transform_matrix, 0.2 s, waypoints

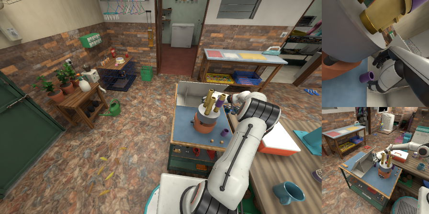R 774 -177 106, 39 9 -92, 32 92 23, 66, tips 21 23 177, 34 110 178, 9 110 178, -14 57 94, -30 55 85. Base. Camera 23 165 790, 70 9 -71, 13 -99 0
matrix: -0.863 0.320 0.391 0.774 0.384 0.918 0.095 -0.177 -0.329 0.232 -0.916 0.106; gripper: 0.066; thumb: 0.021 0.023 0.177; index: 0.034 0.110 0.178; middle: 0.009 0.110 0.178; ring: -0.014 0.057 0.094; little: -0.030 0.055 0.085
base: 0.000 0.000 0.000

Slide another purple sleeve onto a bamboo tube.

matrix: -0.860 0.318 0.398 0.784 0.384 0.918 0.096 -0.177 -0.335 0.236 -0.912 0.087; gripper: 0.052; thumb: 0.021 0.031 0.177; index: 0.034 0.105 0.178; middle: 0.009 0.104 0.178; little: -0.030 0.055 0.084
base: 0.000 0.000 0.001
